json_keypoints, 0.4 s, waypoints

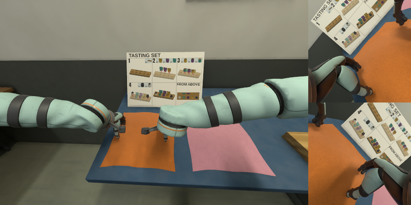R 564 -17 29, 1 0 -100, 100 -2 1, 57, tips 13 4 105, 17 74 105, 3 75 105. L 568 177 30, 1 0 -100, -100 2 -1, 58, tips 13 -4 105, 17 -75 105, 4 -75 105. Base. Camera 265 6 412, 79 6 -61, 6 -100 -2
{"right": {"points": [563.3, -16.9, 148.7, 525.4, -16.4, 28.5, 602.7, -18.2, 29.0], "thumb": [12.7, 4.3, 104.8], "index": [17.4, 73.8, 105.4], "middle": [3.4, 74.6, 105.2]}, "left": {"points": [567.2, 177.5, 149.7, 529.1, 178.0, 29.4, 606.9, 176.3, 29.9], "thumb": [12.6, -4.4, 104.7], "index": [17.4, -74.8, 105.3], "middle": [3.8, -75.1, 104.9]}, "base": [0.0, 0.0, 0.000]}

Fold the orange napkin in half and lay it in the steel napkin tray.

{"right": {"points": [564.0, -16.2, 149.2, 526.0, -15.8, 28.9, 603.6, -17.6, 29.4], "thumb": [12.8, 4.1, 104.8], "index": [17.3, 74.0, 105.4], "middle": [3.4, 73.8, 105.9]}, "left": {"points": [568.8, 171.8, 135.7, 529.9, 173.0, 15.1, 611.1, 171.9, 16.2], "thumb": [12.6, -3.3, 104.7], "index": [17.4, -76.8, 105.3], "middle": [3.8, -75.6, 105.0]}}
